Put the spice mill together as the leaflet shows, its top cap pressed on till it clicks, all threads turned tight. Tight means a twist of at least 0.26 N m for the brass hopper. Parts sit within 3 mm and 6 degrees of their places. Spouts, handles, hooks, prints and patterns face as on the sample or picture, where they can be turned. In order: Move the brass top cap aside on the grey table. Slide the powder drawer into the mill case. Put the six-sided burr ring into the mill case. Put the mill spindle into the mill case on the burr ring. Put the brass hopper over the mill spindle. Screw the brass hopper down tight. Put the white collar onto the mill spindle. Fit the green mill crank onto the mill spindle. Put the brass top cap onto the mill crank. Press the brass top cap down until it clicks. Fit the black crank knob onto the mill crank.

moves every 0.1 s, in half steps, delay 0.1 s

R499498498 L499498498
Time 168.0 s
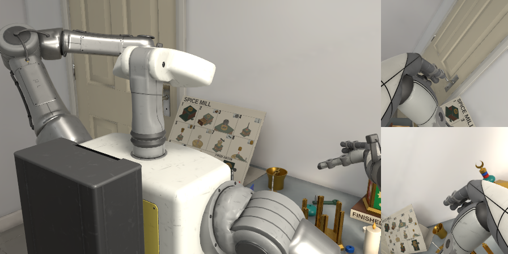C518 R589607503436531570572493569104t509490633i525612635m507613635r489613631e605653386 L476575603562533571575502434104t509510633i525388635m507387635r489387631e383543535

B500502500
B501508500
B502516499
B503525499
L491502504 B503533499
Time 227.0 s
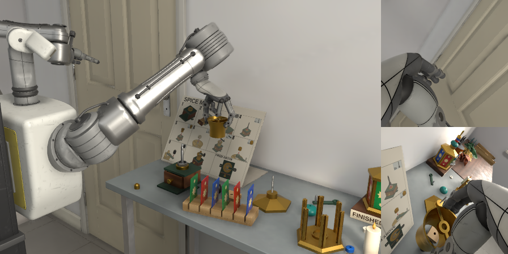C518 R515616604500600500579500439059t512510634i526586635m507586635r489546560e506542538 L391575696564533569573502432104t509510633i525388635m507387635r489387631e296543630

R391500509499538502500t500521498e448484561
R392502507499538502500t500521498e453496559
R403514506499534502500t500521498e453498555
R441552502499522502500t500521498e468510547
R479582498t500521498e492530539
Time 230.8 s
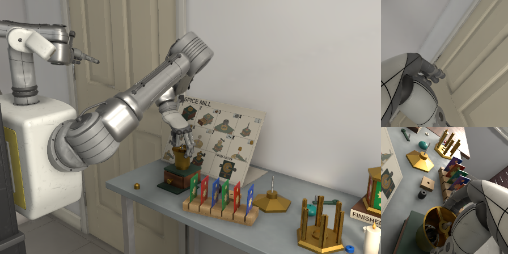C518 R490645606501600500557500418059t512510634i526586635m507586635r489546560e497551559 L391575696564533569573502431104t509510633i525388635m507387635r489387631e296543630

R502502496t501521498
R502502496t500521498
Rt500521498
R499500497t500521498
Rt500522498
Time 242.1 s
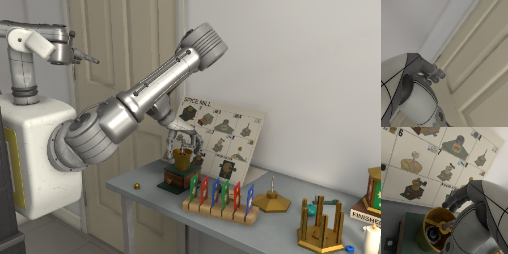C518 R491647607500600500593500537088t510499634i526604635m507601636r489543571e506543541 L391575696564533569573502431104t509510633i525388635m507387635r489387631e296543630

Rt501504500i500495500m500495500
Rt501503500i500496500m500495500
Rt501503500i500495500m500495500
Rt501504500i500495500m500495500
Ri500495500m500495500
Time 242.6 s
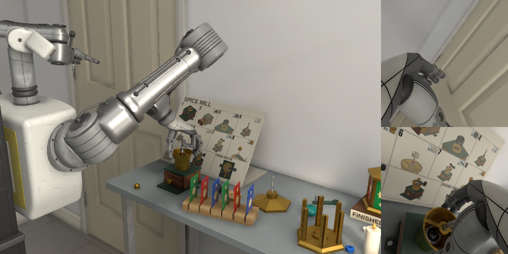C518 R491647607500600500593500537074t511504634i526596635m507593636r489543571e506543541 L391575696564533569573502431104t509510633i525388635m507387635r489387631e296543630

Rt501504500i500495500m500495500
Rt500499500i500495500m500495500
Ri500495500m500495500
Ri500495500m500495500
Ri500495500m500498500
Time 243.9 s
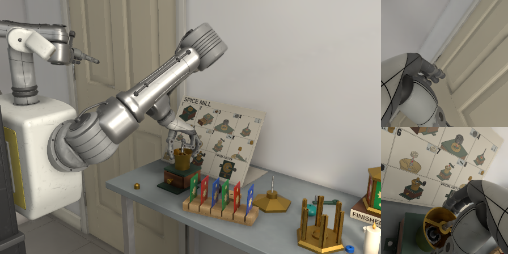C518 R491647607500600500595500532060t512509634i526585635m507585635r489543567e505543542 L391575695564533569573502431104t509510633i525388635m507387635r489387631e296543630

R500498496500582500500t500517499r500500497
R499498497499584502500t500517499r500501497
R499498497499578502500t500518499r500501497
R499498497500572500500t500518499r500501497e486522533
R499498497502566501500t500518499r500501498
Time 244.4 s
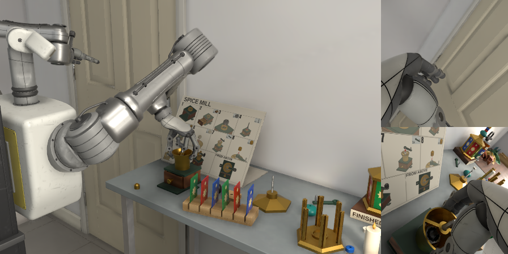C518 R490647606501600500592499461059t512508634i526585636m507584636r489544562e500548553 L391575695564533569573502431104t509510633i525388635m507387635r489387631e296543630

R499498497502562501500t500518499
R499498497501556503500t500518499m500489497r500502499
R499498497501550503500t500518499
R499498497502542501500t500517499
R499498497500534500500t500518499
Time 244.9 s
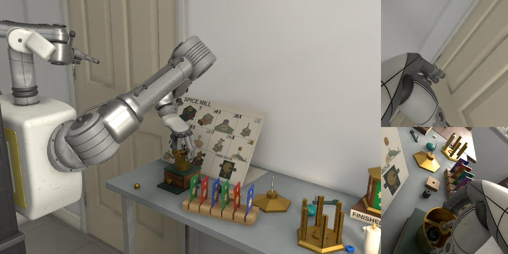C518 R490647606501600500557500418059t512508634i526585636m507584636r489547560e499554559 L391575696564533569573502431104t509510633i525388635m507387635r489387631e296543630

R499498497501520503500t500517499
R501498498t500517499
R501498498502500501500t499517499
Rt499518499
R501498498502506501500t499518499
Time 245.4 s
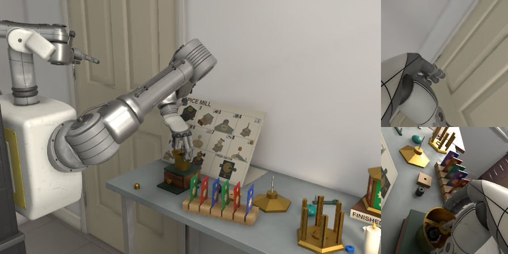C518 R490647606500600500550500413059t512508634i526585636m507584636r489547560e500556559 L391575695564533569573502431104t509510633i525388635m507387635r489387631e296543630

R499498497502540501500t499517499e504514506
R499498497502574501500t499517499
R498498499500590500500t499518499
R498498499502590501500t499518499
R498498499502584501500t499517499
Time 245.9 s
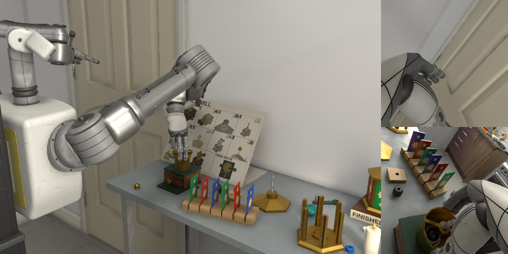C518 R489647606501600499498499400059t512509634i526585636m507584636r489547560e502560559 L391575696564533569573502431104t509510633i525388635m507387635r489387631e296543630

R499498497502576501500t499517499e526516479
R499498497502568501500t499517499
R501498498502562501500t499518499
R501496498502558501500t499518499
R501494498504552502500t499518499
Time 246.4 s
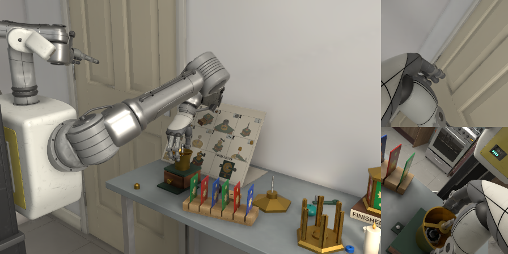C518 R489648607501600499434500425058t512509634i527584636m507583635r489547560e510565552 L391575696564533569573502431104t509510633i525388635m507387635r489387631e296543630

R501494498502536501500t499517499
R502494496502522501500t499517499m499489497
R502494496503516499500t499517499
R502494496503514499500t499517499
R502494496502514501500t499517499
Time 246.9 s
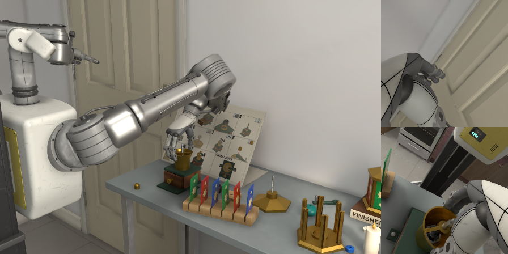C518 R489648607500600499421500439058t512509634i527584636m507583635r489547560e513565548 L391575696564533569573502431104t509510633i525388635m507387635r489387631e296543630

R502494496502514501500t499517499
Rt499517499
R500492496t499517499
R499498497500500500500t499517499
Rt499517499
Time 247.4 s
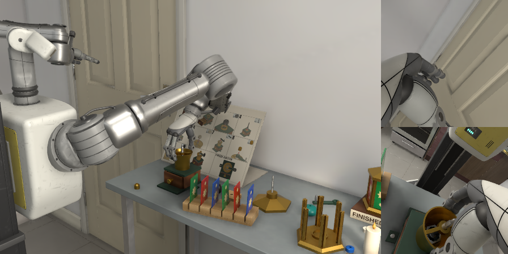C518 R489648607500600498419499441058t512509634i527584636m507583635r489547560e513566548 L391575696564533569573502431104t509510633i525388635m507387635r489387631e296543630

Rt499517499
Rt499517499
Rt499517499
Rt499517499
R500498496502510501500t499517499
R499498497503522499500t499517499
R501498498501528498500t499517499
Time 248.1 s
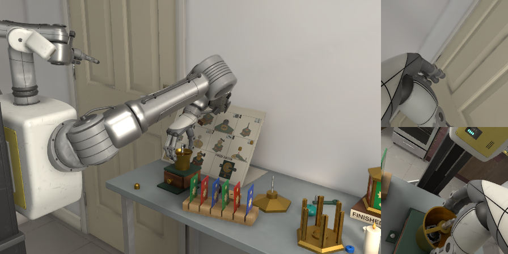C518 R489648607500600498418499443058t512509634i527584636m507583635r489547560e513566548 L391575696564533569573502431104t509510633i525388635m507387635r489387631e296543630

R503496495500530500500t499517499
R504496493500528500500t499517499m500492498
R504496493502524501500t499517499
R503496495503518499500t499517499
Rt499517499
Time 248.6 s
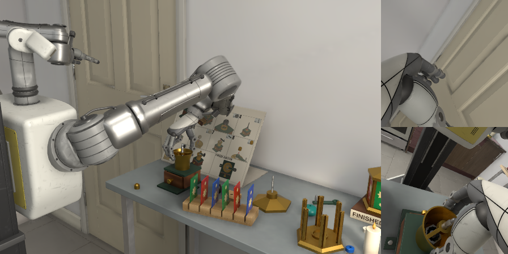C518 R489648607500600498407499463057t512509634i526583636m507582635r489547560e516566543 L391575696564533569573502431104t509510633i525388635m507387635r489387631e296543630

Rt499517499
Rt499517499
Rt499516499
Rt499508500i499496499m500496499
Rt500499500i500501500m500499500
Rm500501500
Rt500499500
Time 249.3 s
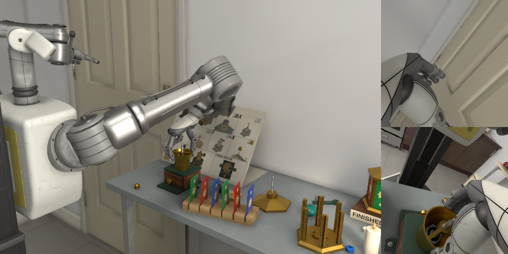C518 R489648607500600498406499465060t512508634i526585636m507583635r489547560e517565542 L391575696564533569573502431104t509510633i525388635m507387635r489387631e296543630

R499496497i500501500m500501500
Rt500499500i500501500
R499482497t499495500i500506500m500505500r500499501
R499456497t499492500i499512500m500514500r500498505
R499434497t498489500i499514500m500519499r500499506
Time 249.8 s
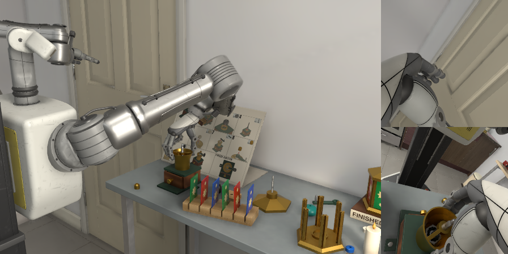C518 R489645607500600499406500466069t511504634i526589636m507588636r489546561e516563541 L391575696564533569573502431104t509510633i525388635m507387635r489387631e296543630

R500422496t499491500i499512500m500517499r500499506
R502442496t499497500m500506500r500499506e488470497
R501474498t500501500i500502499e491486505
Rt501503500m500497500r500499503
Rt500503500
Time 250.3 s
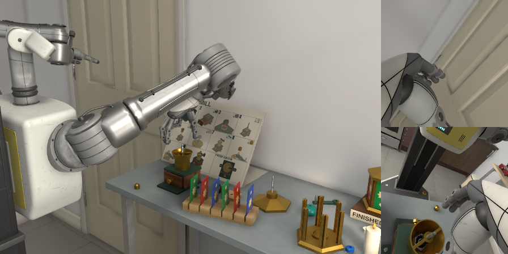C518 R489632607500600499406500466092t510496634i525603635m507604635r489544570e514557540 L391575695564533569573502431104t509510633i525388635m507387635r489387631e296543630

Rt500503500
R500498496
hold
R500498496
R500498496
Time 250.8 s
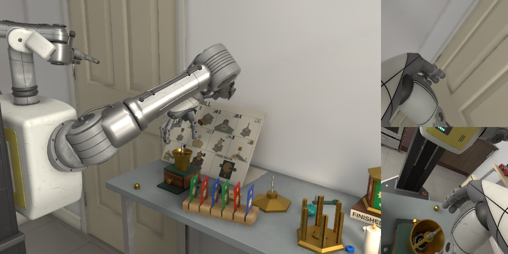C518 R489632607500600499406500466087t510499634i525603635m507603635r489543571e514557539 L391575696564533569573502431104t509510633i525388635m507387635r489387631e296543630

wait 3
Rt500499500i499502501m499492499
Rt499496500i495505501m498467489
Rt499493500i493507500m499453470
Rt499492499i493506498m500457456
Rm501477462
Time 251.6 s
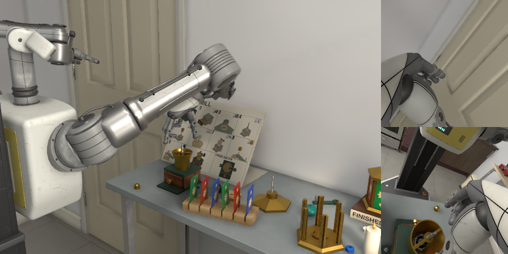C518 R489632607500600499406500466074t509492634i519610635m505555605r489543571e515557539 L391575696564533569573502431104t509510633i525388635m507387635r489387631e296543630

Ri498502499m501493480
Rm501498492
Rm501500494
hold
hold
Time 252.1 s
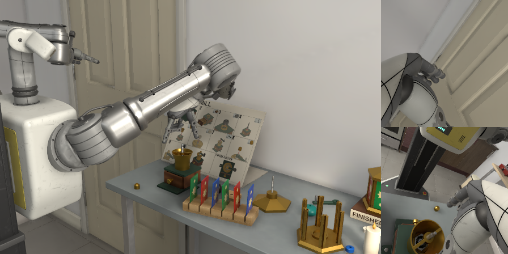C518 R489632607500600499406500466074t509490633i517613634m507547581r489543571e515557539 L391575696564533569573502431104t509510633i525388635m507387635r489387631e296543630

hold
hold
R519498485500490500500t501505501i500492502
R541498471500480500500t501508501i499489502
R565500458500470500500t502510501i500487501
R581500448500462500500t502510500i500489500
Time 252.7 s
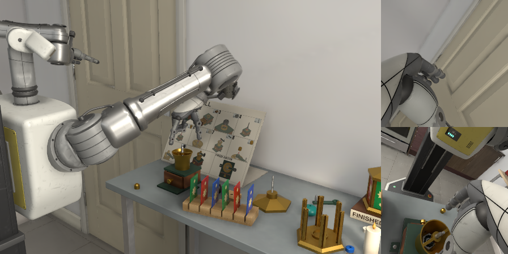C518 R497632602500600499412500453060t510498634i516601636m507547580r489543571e516558537 L391575696564533569573502431104t509510633i525388635m507387635r489387631e296543630

R588498443500460500500t502510500i500491497
R591498442500458500500t502509496i500491493e510504485
R591498442498456499500t502509493i500491490e506502487
R590498444499458497500t502509491i500491491e507502486
R590500444499458497500t502509492i500491495e508504484
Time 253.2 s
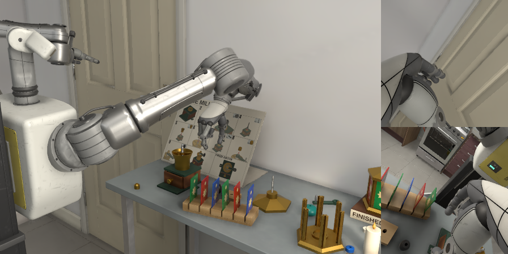C518 R521632587500600500436500423035t513514628i517584626m507547580r489543571e520559531 L391575695564533569573502431104t509510633i525388635m507387635r489387631e296543630

R591498442501456498500t502510495i500496498e507500481
R591498442499456497500i500497499e505498480
R591498442499458497500t499499502i500498499e505496480
R591498442499458497500t499499503i501494499m500500498r500500499
R591498442498456499500t499496499i500498500m499500500r500500501
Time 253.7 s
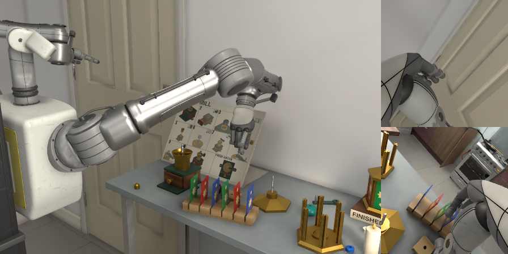C518 R543632574500600500467500406026t515521624i517578623m507547580r489543571e521558525 L391575695564533569573502431104t509510633i525388635m507387635r489387631e296543630

R591498442498456499500t501502497
R590498444501458498500i500502501m500500501r500500501
R590498444502458496500t501503499
R591498442499456497500t500503500i500498500r500500499
R590502444499456497500t500507499i501493498m500500498r500500497
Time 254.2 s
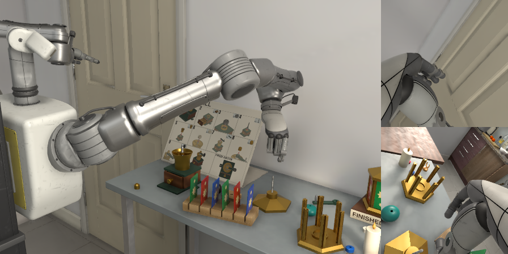C518 R570632557499600500510500401023t515523622i517577624m507547580r489543572e524557513 L391575695564533569573502431104t509510633i525388635m507387635r489387631e296543630

R590508444501456498500t500501500i500500499m500500501r500500499e505502467
R587516445501456498500i500503500m500500501r500500501e509512462
R587522445502456496500e515526456
R584534446502456496500
R582542446501456498500
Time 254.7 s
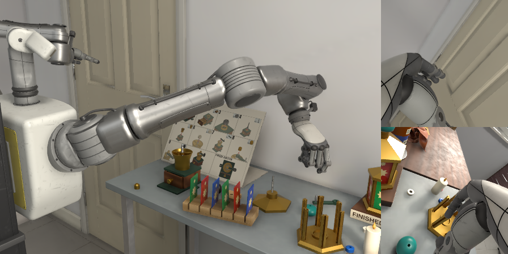C518 R594638542499600500549501413022t515524622i517577623m507547580r489543571e527562502 L391575695564533569573502431104t509510633i525388635m507387635r489387631e296543630

R580544450501456498500
R580546450502456496500
R580546450502458496500
R580546450502458496500
R576550453502456496500
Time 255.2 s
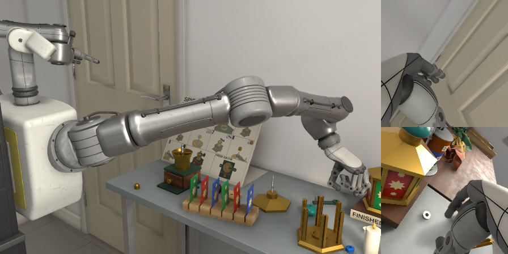C518 R616651529498600499579501438022t515524622i517577623m507547580r489543571e530572494 L391575695564533569573502431104t509510633i525388635m507387635r489387631e296543630

R567552459502460496500
R544554470502474496500
R520550486
R506528496
hold
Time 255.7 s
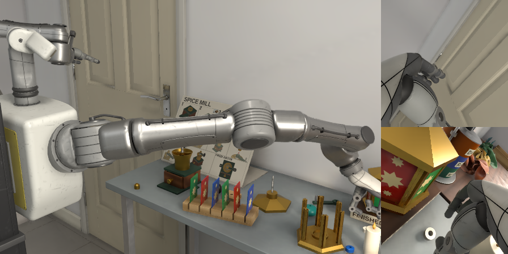C518 R626664522499600499589501455022t515524622i517577623m507547580r489543571e532583492 L392575695564533569573502431104t509510633i525388635m507387635r489387631e296543630

hold
hold
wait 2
R496498503
R496498505
hold
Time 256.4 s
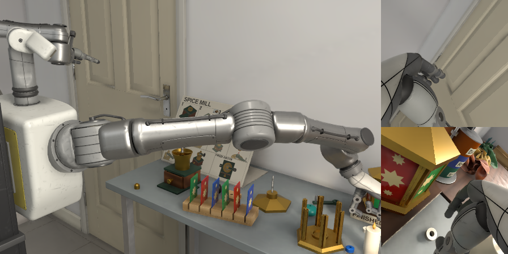C518 R626664523500600500589500455022t515524622i517577623m507547580r489543571e532584492 L392575695564533569573502431104t509510633i525388635m507387635r489387631e296543630

hold
R495516497
R494536495
R497546496
R499540502
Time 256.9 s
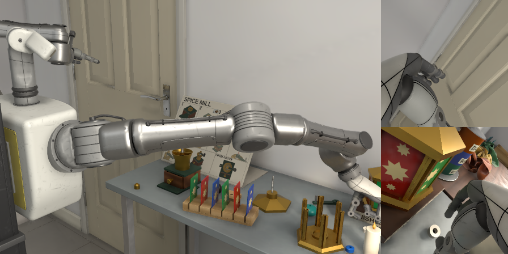C518 R626669523500600500589500455022t515524622i517577623m507547580r489543571e533587493 L391575695564533569573502431104t509510633i525388635m507387635r489387631e296543630

R499530502
R496516503
R497506501
hold
Ri499500501
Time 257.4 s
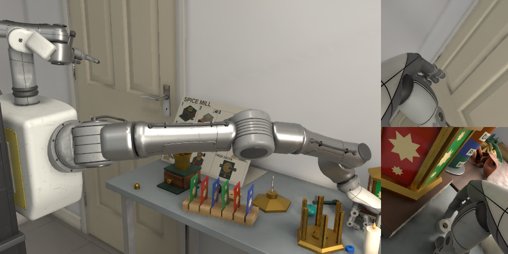C518 R626675523500600500589500455022t515524622i517577623m507547580r489543571e533591495 L391575695564533569573502431104t509510633i525388635m507387635r489387631e296543630

hold
Rt500502500
R496498500t501505500i501496501
hold
R498498499t501505500i501495500
Rt501504500i500495500
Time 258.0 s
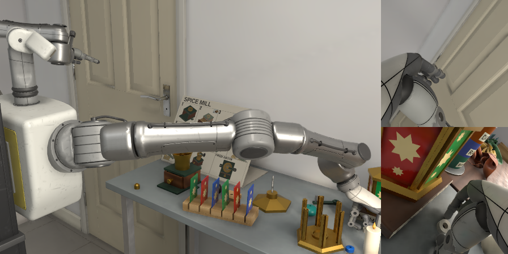C518 R626675523500600500589500455016t516528622i518574623m507547580r489543571e533590495 L391575695564533569573502431104t509510633i525388635m507387635r489387631e296543630

Rt501504500i500495500
Rt501504500i500496500
Rt501504500i501496500
Rt501504500i501496500
Rt500501500i500499500
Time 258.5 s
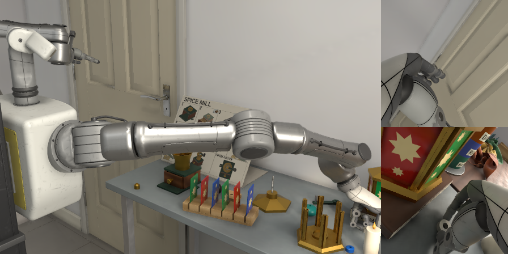C518 R626675523500600500589500455008t517534622i518569624m507547580r489543571e533590495 L391575695564533569573502431104t509510633i525388635m507387635r489387631e296543630

R496494500t500503499i500497499m500500498r500500498
R495474502t501506498i501494497m500500496r500500497
R489450504t500507498i501493497r500500497
R470432516500494500500t500508498i501492497m500500497r500500497
R450424529500490500500t501507498i501493498m500500497r500500497e488426479
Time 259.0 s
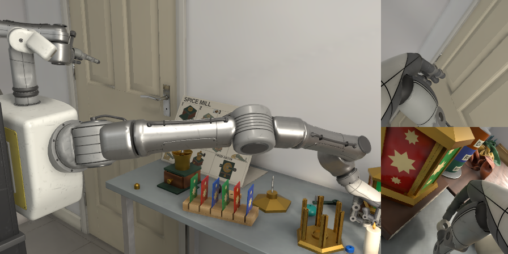C518 R623667525500600500590500456006t517535622i518568623m507547576r489544568e532583491 L392575695564533569573502432104t509510633i525388635m507387635r489387631e296543630

R436422535500488500500t500507498m500500497r500500497e484424474
R429426541500488500500t500507498m500500497r500500497
R426430542499488502500t500507498m500500497r500501497
R428430543499486502500
R428432543499486502500t500507498m500500497r500501497
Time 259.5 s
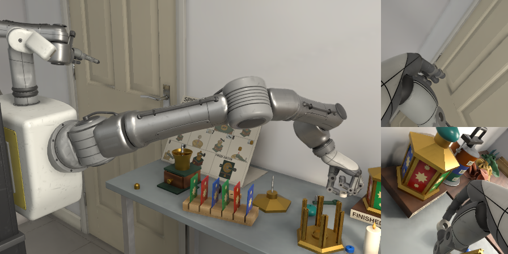C518 R606647536501600500594499467006t517535622i518568623m507547571r489544563e527565483 L391575695564533569573502432104t509510633i525388635m507387635r489387631e296543630

R425432544499488502500
R424434545499488502500t500507498m500501497r500501498
R423438545499486502500
R419448547499486502500e487470498
R415460552499486502500e491474509
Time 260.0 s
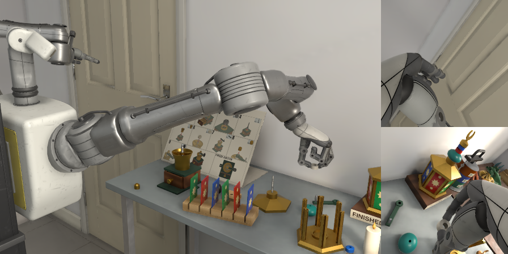C518 R588633547501600500597499478007t517535622i518568623m507548568r489546561e523558478 L391575695564533569573502432104t509510633i525388635m507387635r489387631e296543630

R409476554499486502500e494476517
R407488555499486502500e495480524
R408494557499488502500t500507498r500501499e498482532
R408498555501488503500e498484537
R407498555501486503500
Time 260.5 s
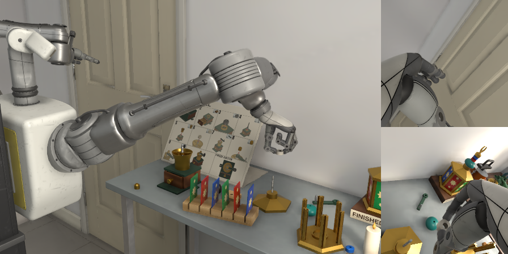C518 R561628563501600500600499491007t517535622i518568623m507548568r489546560e521550483 L391575695564533569573502432104t509510633i525388635m507387635r489387631e296543630

R407498555499486502500
R408498555499486502500
R409500554499488502500
R409500554499488502500e492480563
R407498553499486502500e488478565
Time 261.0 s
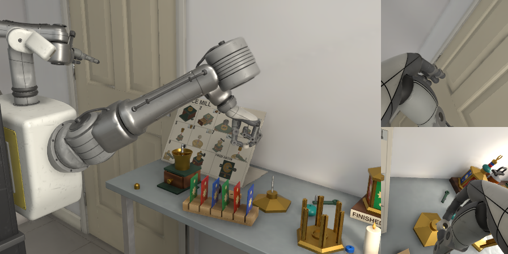C518 R537628578500600499600500503007t517535622i518568623m507548568r489547560e519546497 L391575695564533569573502432104t509510633i525388635m507387635r489387631e296543630

R407498553502486501500e487482567
R409498554502488501500e484484570
R409498554501488503500e481486575
R409500554499486502500e478488576
R410500552500486500500e474490576
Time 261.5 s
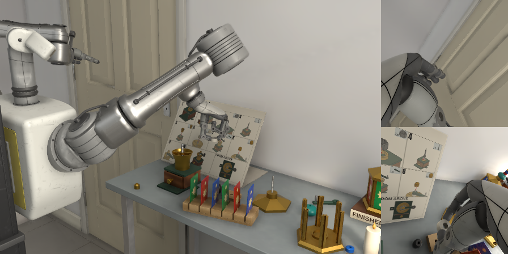C518 R512628594500600499599500516007t517535622i518568623m507548568r489547560e514540516 L391575695564533569573502432104t509510633i525388635m507387635r489387631e296543630

R410500552502488501500e469492576
R411500550502488501500
R419508547500486500500
R445526531
R473538514501496503500
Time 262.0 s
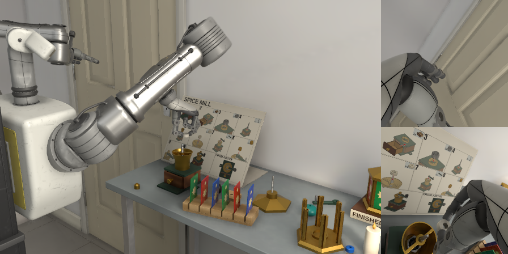C518 R490631607501600499597499526007t517535622i518568623m507548568r489547560e506540536 L391575696564533569573502432104t509510633i525388635m507387635r489387631e296543630

R492528503
hold
hold
hold
hold
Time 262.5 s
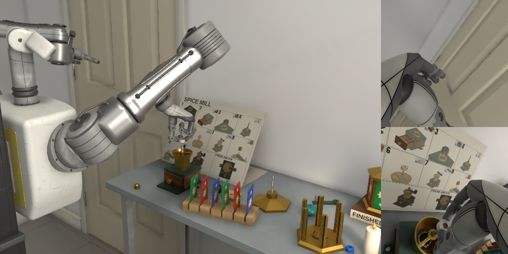C518 R489635607500600500596500527007t517535622i518568623m507548568r489547560e506542538 L391575695564533569573502431104t509510633i525388635m507387635r489387631e296543630

hold
R503500495
R504500493
R503498495
hold
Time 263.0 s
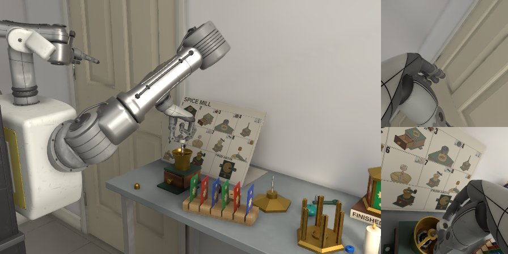C518 R490635607500600500596500527007t517535622i518568623m507548568r489547560e507542537 L391575695564533569573502431104t509510633i525388635m507387635r489387631e296543630

hold
hold
R499502497
R499506497499500497500
R500508496
R500510496
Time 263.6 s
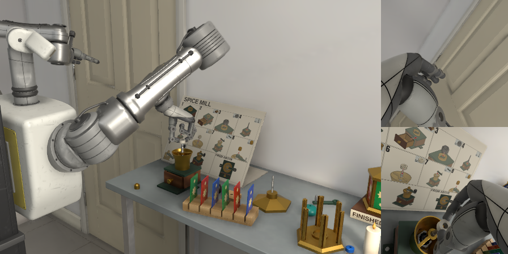C518 R490636607501600499596499527007t517535622i518568623m507548568r489547560e506542538 L391575696564533569573502431104t509510633i525388635m507387635r489387631e296543630

R500510496
R499510497
R499510497
R501510498
R501510498
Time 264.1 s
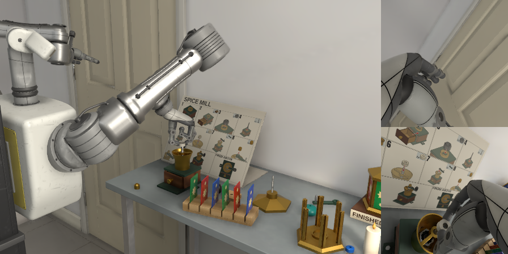C518 R490639607501600499596499527007t517535622i518568623m507548568r489547560e507544540 L391575696564533569573502431104t509510633i525388635m507387635r489387631e296543630

R500510496
R500510496
R499510497
R501508498
R501508498
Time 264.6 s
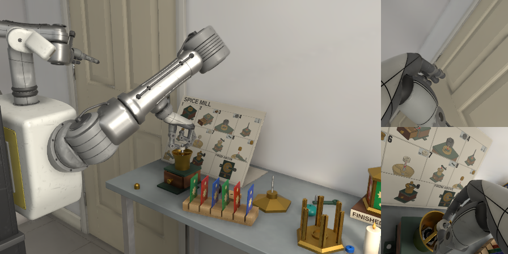C518 R490642607501600499596499527007t517535622i518568623m507548568r489547560e507545541 L391575696564533569573502431104t509510633i525388635m507387635r489387631e296543630

R500510496e496502509
R500510496
R499508497
hold
hold
